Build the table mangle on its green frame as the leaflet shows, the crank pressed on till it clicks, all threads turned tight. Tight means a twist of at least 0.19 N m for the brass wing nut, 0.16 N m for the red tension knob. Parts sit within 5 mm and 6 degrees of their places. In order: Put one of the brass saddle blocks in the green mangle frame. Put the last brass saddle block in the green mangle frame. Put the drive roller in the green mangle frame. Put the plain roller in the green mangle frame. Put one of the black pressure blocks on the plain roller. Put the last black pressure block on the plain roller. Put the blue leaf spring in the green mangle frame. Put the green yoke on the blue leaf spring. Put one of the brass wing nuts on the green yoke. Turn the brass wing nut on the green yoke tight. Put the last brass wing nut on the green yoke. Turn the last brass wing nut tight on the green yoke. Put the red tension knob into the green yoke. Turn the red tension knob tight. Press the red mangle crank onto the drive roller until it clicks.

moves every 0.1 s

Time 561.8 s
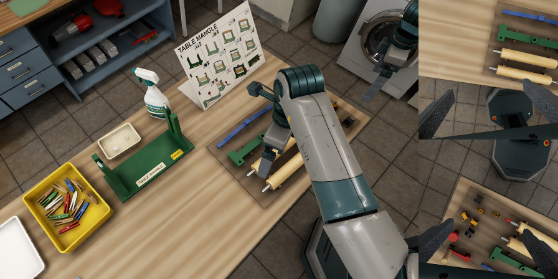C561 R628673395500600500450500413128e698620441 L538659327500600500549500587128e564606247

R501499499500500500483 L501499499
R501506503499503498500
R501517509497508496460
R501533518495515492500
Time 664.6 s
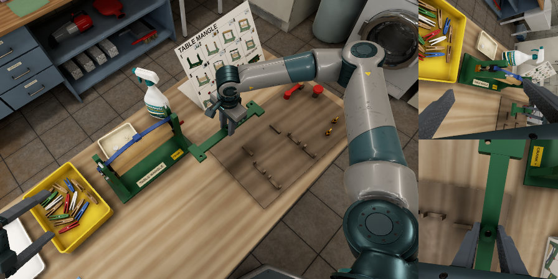C561 R508709377501600500436500576030e594628373 L389673293526562574520421559128e427627177

R438457485500499501500
R438456485
R438456486
R439456485500499501500
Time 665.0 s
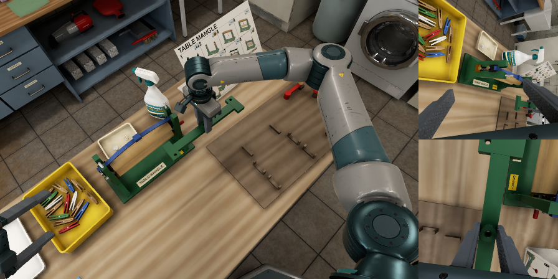C561 R488696373501600500435500576030e575630375 L388673293526562574520421559128e427627177

R439457485500499501500
R439457484
R438459484500499501500
R437462484
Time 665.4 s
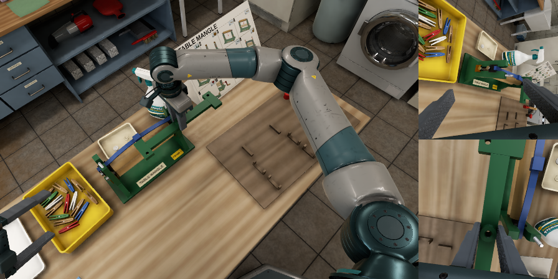C561 R467685369501600500434501576030e554630373 L389673293526562574520421559128e427627177

R435467483500499501500
R433473483
R432480483501499501500
R434487484501499501500
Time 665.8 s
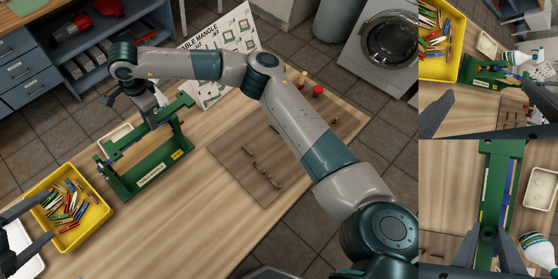C561 R445678365501600499434501575030e532628367 L388673293526562574520421559128e427627177

R447497486
R464505490
R483506494
hold
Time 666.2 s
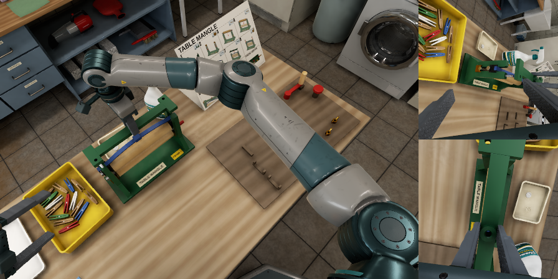C561 R433680362501600500433500574030e518627360 L388673293526562574520421559128e427627177

R501497499
hold
hold
hold
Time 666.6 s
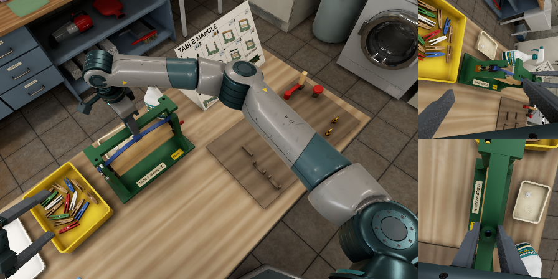C561 R433680362500600500433500575030e518627360 L389673293526562574520421559128e427627177

hold
hold
R502494497
hold
hold
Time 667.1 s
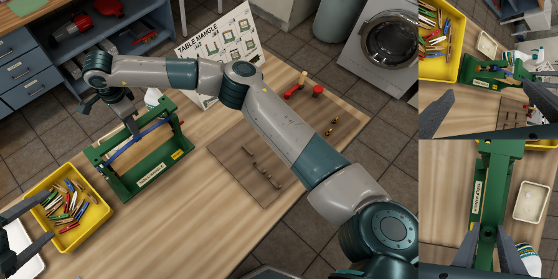C561 R433680362500600500433500575030e518627360 L389673293526562574520421559128e427627177

hold
hold
R501497498
R502500498
R502504498
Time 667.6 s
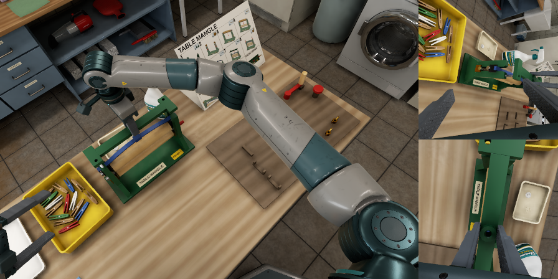C561 R433681362500600500433500575030e518628360 L388673293526562574520421559128e427627177

R502506498
hold
hold
R501495498
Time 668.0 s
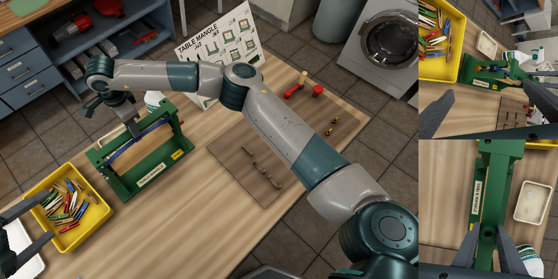C561 R433684362500600500433500575030e518629360 L388673293526562574520421559128e427627177

hold
hold
R502498498
R502502498
R502505498
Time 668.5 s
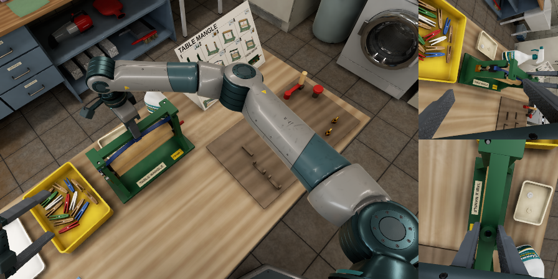C561 R433685362500600500433500575030e518630360 L388673293526562574520421559128e427627177

R501506498
R501506498
R501506498
hold
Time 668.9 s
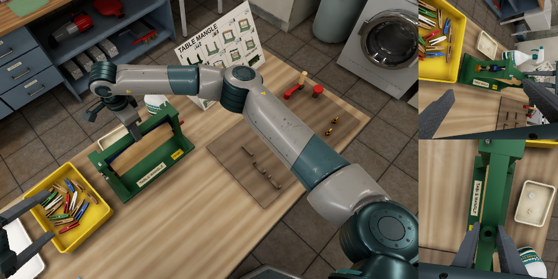C561 R433689362500600500433500575030e518632360 L388673293526562574520421559128e427627177

hold
hold
R502498498500500500516
hold
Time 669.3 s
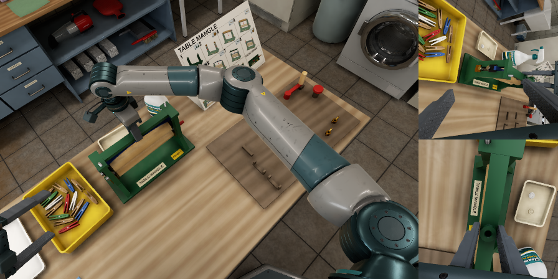C561 R433689362500600500433500574045e518632360 L389673293526562574520421559128e427627177

hold
hold
R501500499
R503488499
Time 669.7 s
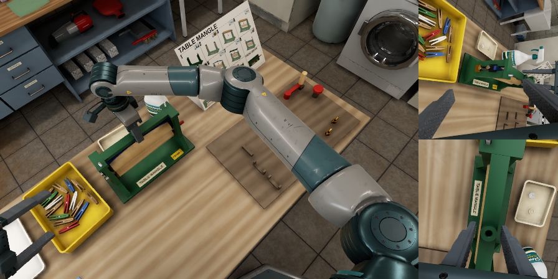C561 R433689362500600500433500575046e518632360 L389673293526562574520421559128e427627177

R508476500
R525468502
R544470505500499500500
R560477508
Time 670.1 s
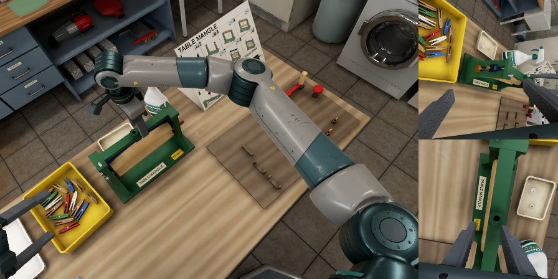C561 R441681363500600500433500574046e524629363 L388673293526562574520421558128e427627177

R568484510500499500497
R572495511
R572504510500499499500
R572512510
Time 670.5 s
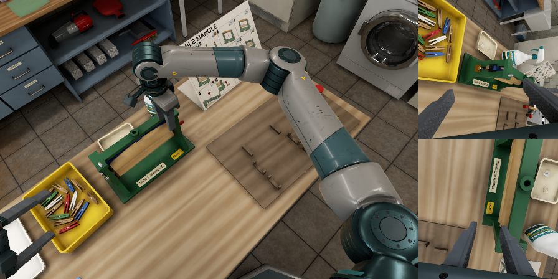C561 R464679367499600501432499574043e545629371 L389673293526562574520421559128e427627177

R571517509499499499500e566500513
R570520510499499499500
R570522510
R570524510499499499500
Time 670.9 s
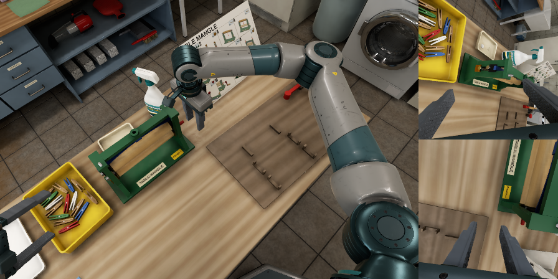C561 R486686370500600501432499573043e568628375 L389673293526562574520421558128e427627177

R569524510
R569523509
R569523509500499500497
R569523509
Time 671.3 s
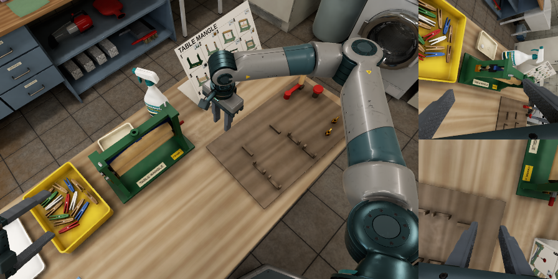C561 R508694373500600501431499572040e591626373 L389673293526562574520421558128e427627177

R569523510500499500500
R569523510
R568523510
R568523510500499500500e550479479
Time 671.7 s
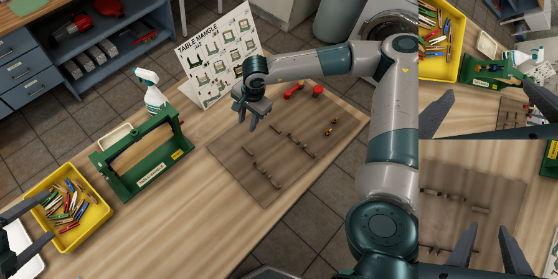C561 R530702377500600500430499572040e612619368 L389673293526562574520421558128e427627177

R568523510e549482477
R569523510500499500500e545483476
R569523510
R569523510500499500500
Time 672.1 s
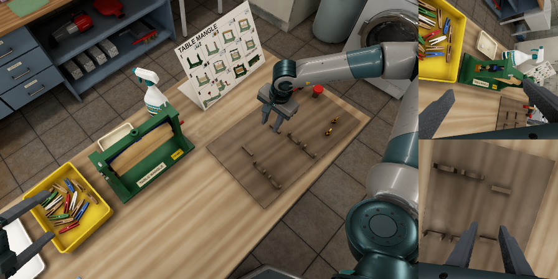C561 R552710380500600500430499571040e628612359 L389673293526562574520421558128e427627178

R569523510
R568523510
R568523510500499499500e527487478
R568523510
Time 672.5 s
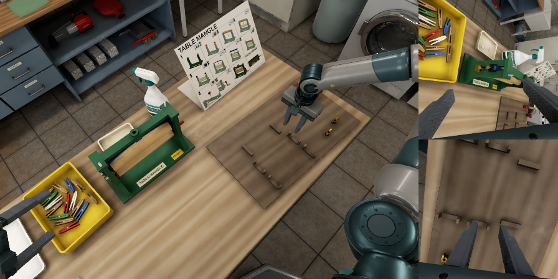C561 R574719384500600500429500570040e638606351 L389673293526562574520421558128e427627178

R569523510
R569523510500499500500
R569523510e519498483
R568523510e517503485
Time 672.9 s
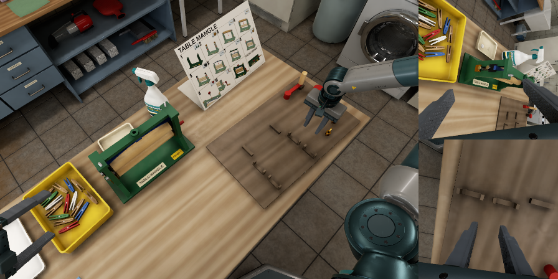C561 R597727387500600500428500569040e645603345 L389673293526562574520421558128e427627178

R566522510e516506486
R557519508e512508490
R545514506
R527508503
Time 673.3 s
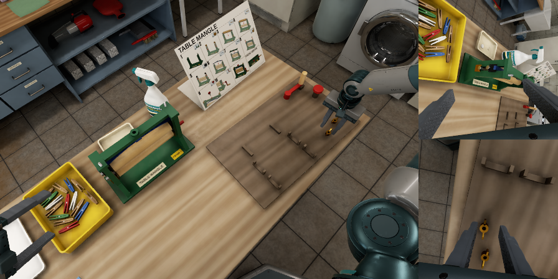C561 R614733390499600500428500569040e650605340 L389673293525562574520421559128e428627178

R514503501
hold
hold
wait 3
R500499499
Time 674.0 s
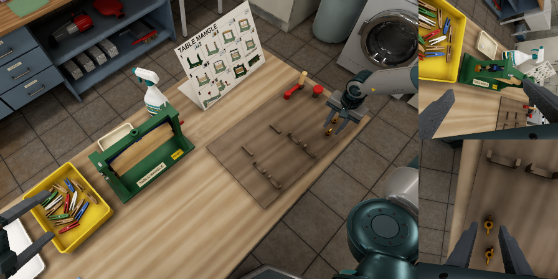C561 R616733390500600500428500569040e651606340 L389673293526562574520421559128e428627178

R499500500
R499500500500499500500
hold
hold
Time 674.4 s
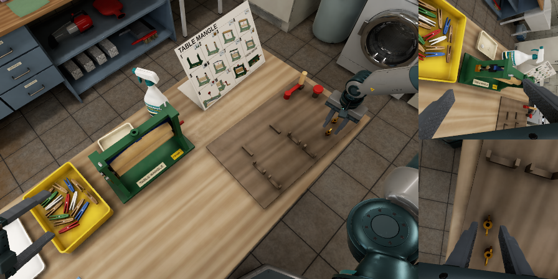C561 R616734391500600500427500569040e650606340 L389673293526562574520421559128e428627178

hold
R501505498
R501511498
R501517498
R500519499
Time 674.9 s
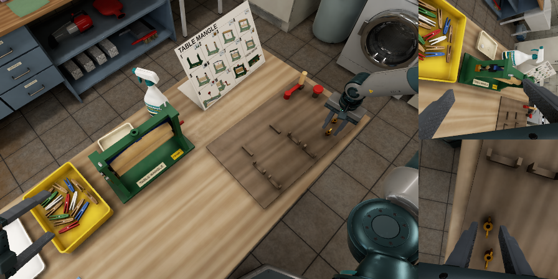C561 R616737390500600500427500569040e649608342 L389673293525562574520421559128e428627178

R501517499
R501513499
R501507499
R501503498
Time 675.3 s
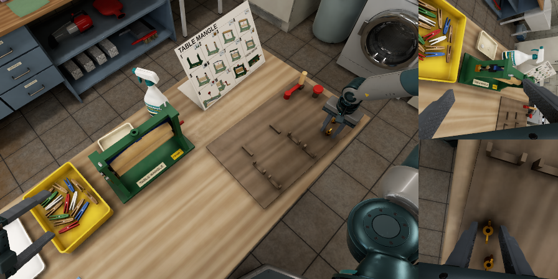C561 R616742390500600500427500569040e647610344 L389673293526562574520421559128e428627178

hold
hold
hold
R500499499501500500460
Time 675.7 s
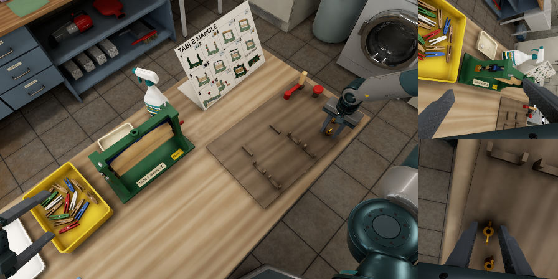C561 R616742390500600500427500569040e647610344 L389673293526562574520421559128e428627178

hold
hold
hold
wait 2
R501491499
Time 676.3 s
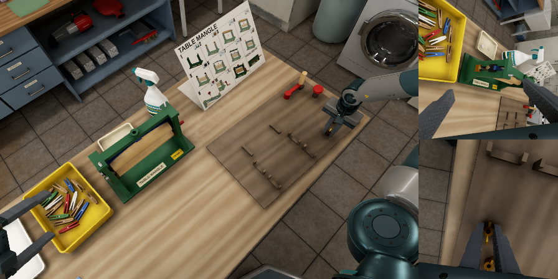C561 R616742390500600501427500569017e647610344 L389673293526562574520421559128e428627178

R498483498
R486475494500502500500e503490495
R471473490500505500500e499490499
R453474485500509500500e492492506
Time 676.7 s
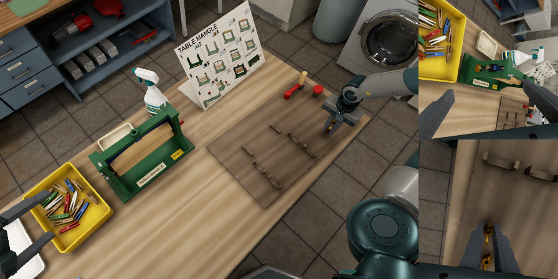C561 R613736389500600501429499570017e648607342 L389673293526562574520421559128e428627178

R443477482500511500500
R436479480499512500500
R434480480499512500500
R434479480500512501500e480506518
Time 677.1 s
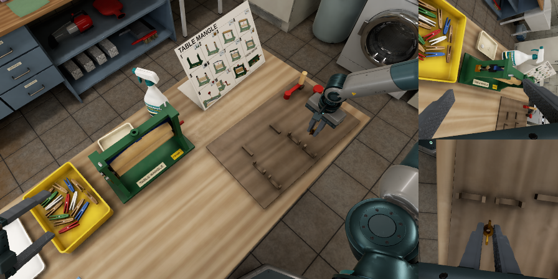C561 R593729384501600500438500579017e644604346 L389673293526562574520421559128e428627178

R434479479500512501500e479510519
R434479479500512501500e477514520
R433479479500512500500e474516523
R434480479500512500500
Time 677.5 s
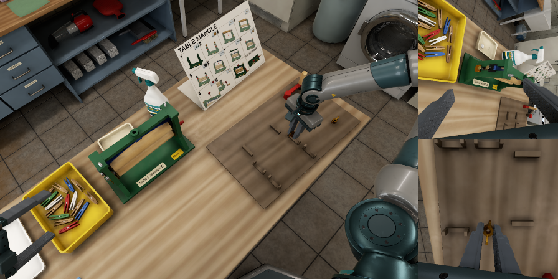C561 R571723378500600500449500586017e637608352 L389673293525562574520421559128e427627178

R433480480500512500500
R434480480500512501500
R434480480500512501500
R434479479500512501500
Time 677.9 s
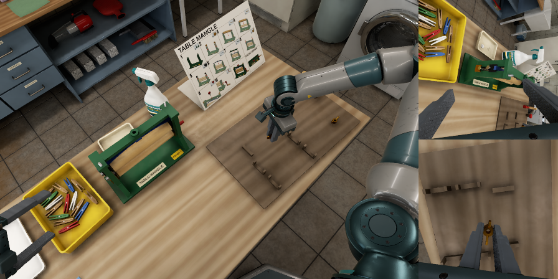C561 R549717372500600500462500592017e626614361 L389673293526562574520421559128e428627178

R434479479500512500500
R434479479500512500500
R433480479500512500500
R434480479500512500500
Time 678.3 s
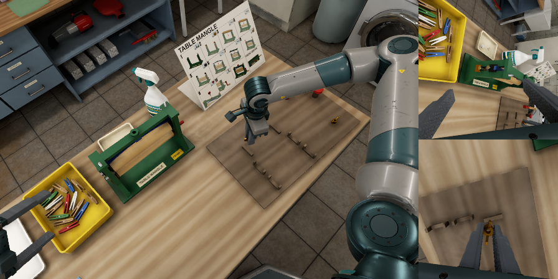C561 R527710366500600500475500597017e610621369 L389673293525562574520421559128e427627178

R434480479500512500500
R434479479500512500500
R434479479501512501500
R434479479501512501500e429513507
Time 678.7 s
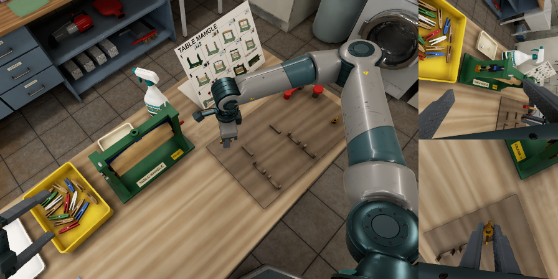C561 R506704360501600500488500599017e589628374 L389673293525562574520421559128e427627178

R434479479501512501500
R434479479500512500500
R434479479500512500500
R434479479500512500500
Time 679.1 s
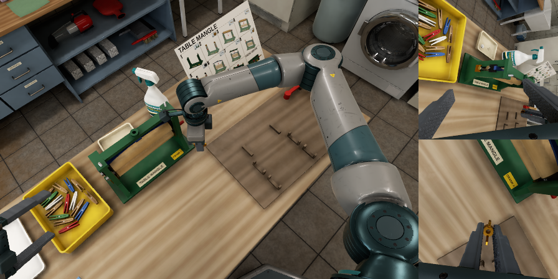C561 R484698354501600500502500600017e566631375 L389673293525562574520421559128e427627177

R434479479501512501500
R434479479501512501500
R434479479501512501500
R434479479500513501500e429495477
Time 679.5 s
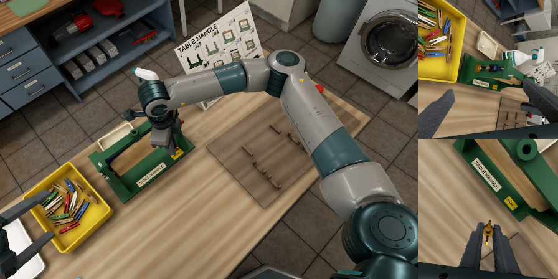C561 R462692348501600500516500599017e544631371 L389673293525562574520421559128e427627177

R434479479500513501500e431490474
R434479480501512501500e432489470
R434479479501512501500
R434479479501512501500
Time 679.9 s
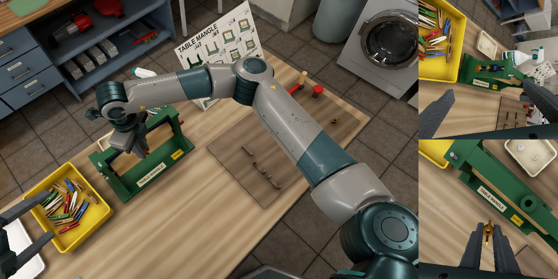C561 R440685342501600500530500596017e522628362 L389673293526562574520421559128e427627177

R434479479501512501500
R435479480501512501500
R438482481501511501500
R451491484501509501500
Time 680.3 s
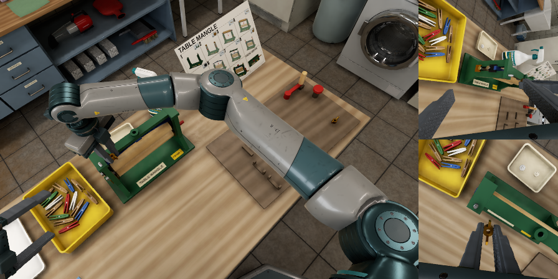C561 R418679336501600499542500591017e502624348 L389673293526562574520421559128e427627177

R467501489501506501500
R483506494
hold
hold
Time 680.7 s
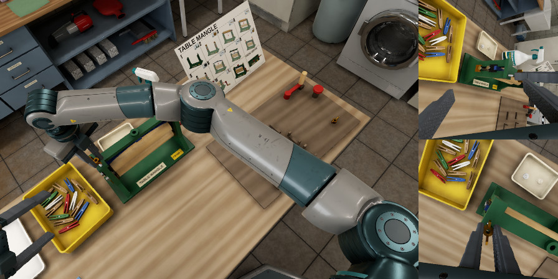C561 R409680334501600500547500588017e494623341 L388673293526562574520421558128e427627177

hold
hold
hold
hold
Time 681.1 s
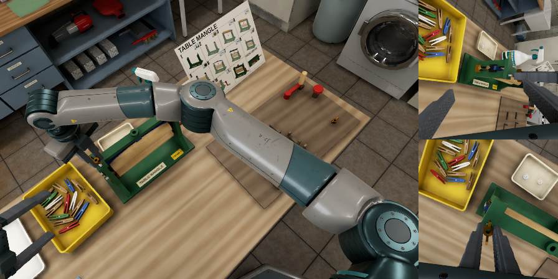C561 R409680334500600500547500588017e494623341 L389673293526562574520421558128e427627177

hold
R502498498
hold
hold
R502499499
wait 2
R502501499
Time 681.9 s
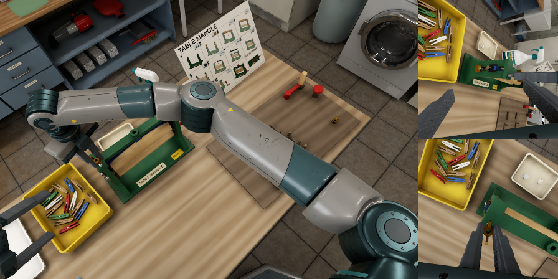C561 R409680334500600500547500588017e494623341 L389673293526562574520421558128e427627177

R502504499
R502507499
R501509499
R501509499
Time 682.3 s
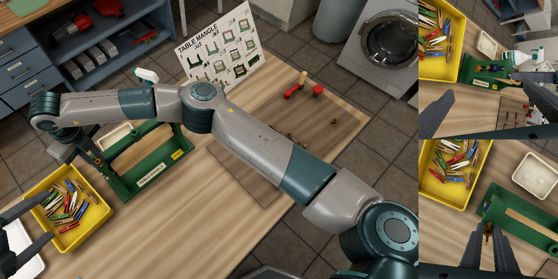C561 R410683334501600500547500588017e494624341 L389673293526562574520421558128e427627177

R501509499
R501506499
hold
hold
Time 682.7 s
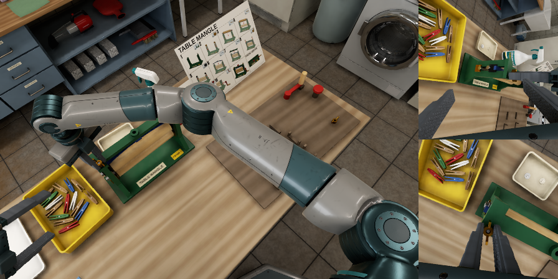C561 R410685334500600500547500588017e495626341 L389673293526562574520421558128e427627177

R502500499500523501500
R502500499500546501500
R502500499500565500500
R502500499500572500500
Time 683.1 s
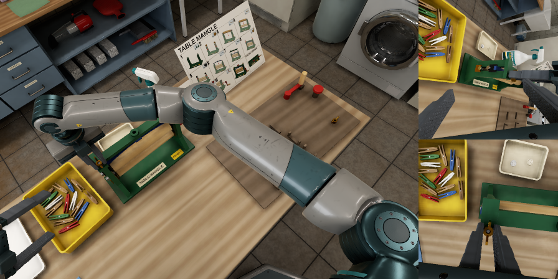C561 R410685334500600500583500556017e495626342 L389673293526562574520421558128e427627177

R501500499500574500500
R501500499500570500535
R501500499500550500500
R501500498500528500500
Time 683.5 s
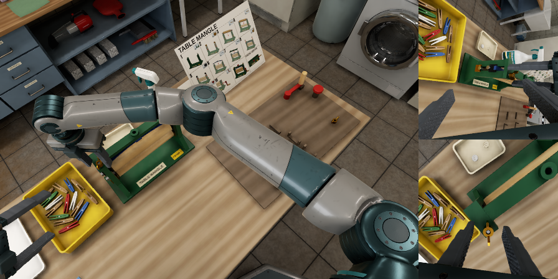C561 R410685334500600500599500489052e495627341 L389673293526562574520421558128e427627177

hold
R502497498
R506492498
R510486500
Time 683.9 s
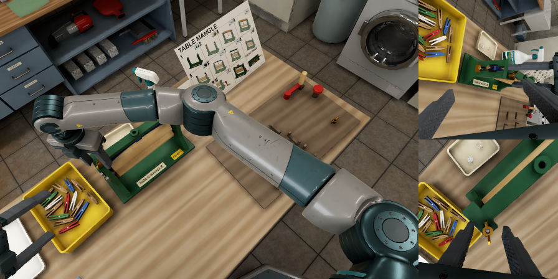C561 R410684334500600500599500484052e495627342 L389673293526562574520421558128e427627177

R516487510500497500500
R520492520500495500500
R526497520500493500500
R529499511500492500500
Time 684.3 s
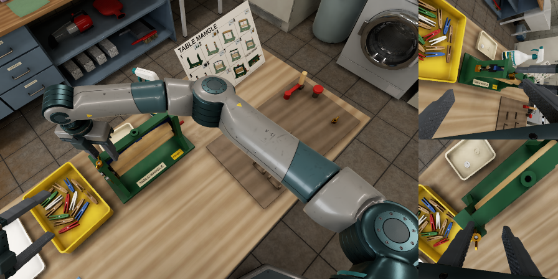C561 R416682339500600500599500489053e500626347 L389673293526562574520421558128e427627177

R528499493500491500500
R522499477500491500500
R510499466500491499500
R497499463500492499500
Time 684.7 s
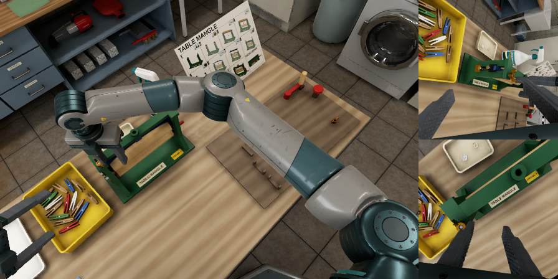C561 R422682333500600501600500499052e506628352 L389673293526562574520421559128e427627177

R484499471499492499500
R475499485499492500500
R473499506499491500500
R477499522500491500500
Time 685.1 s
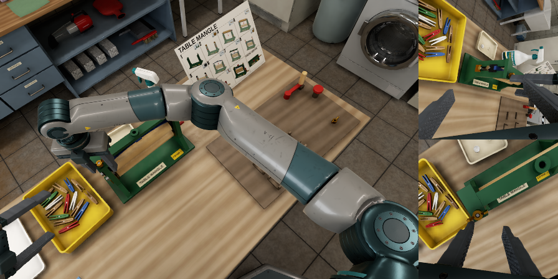C561 R415682329501600499600499508052e499627346 L389673293526562574520421558128e427627177

R488499535500491500500
R500499538501492501500
R515499532501492501500
R525499520501492501500
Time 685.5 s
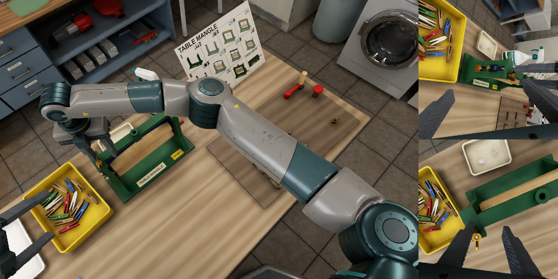C561 R415682341500600500598500518053e499626345 L388673293526562574520421558128e427627177

R529499501501492501500
R528499484500492500500
R518499470500492500500
R506499464500491499500
